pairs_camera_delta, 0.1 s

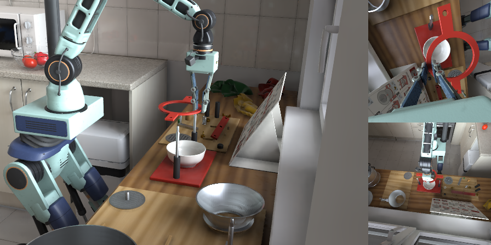R 53 -56 1423, -4 94 34, -96 -12 23, 15. Base. Camera 663, 3 -94 -34

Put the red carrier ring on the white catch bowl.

position x=+7 y=+5 z=-4 rotation rx=+0.1 ry=-0.2 rz=+0.5 grip=-6 | base forward=+0 left=+0 turn_left=+0.0
